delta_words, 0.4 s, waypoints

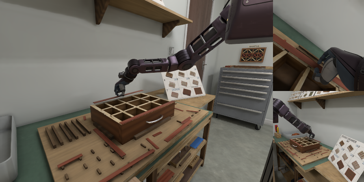R -101 211 696, -8 99 -8, -69 1 73, 7, tips 14 24 91, 15 50 92, 5 38 52, -8 35 47, -18 35 43. Base. Camera 322, 0 25 97, 100 0 0

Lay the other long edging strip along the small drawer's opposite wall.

R right 1 down 2 near 1 cw 1 close 7t500506497i501494497m500500500r500500500l501499501 B500500500
